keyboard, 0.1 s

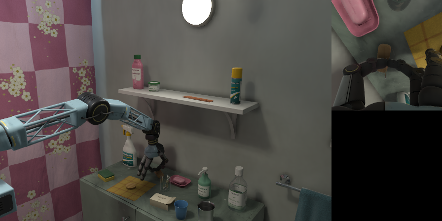R -55 756 1501, 11 99 5, -90 13 -42, 0, tips 0 -11 158, 30 107 170, 0 8 160, -30 105 171. Camera 805, 0 25 97, 100 1 0

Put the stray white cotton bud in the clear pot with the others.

> a2 r5 s1 i1 l1
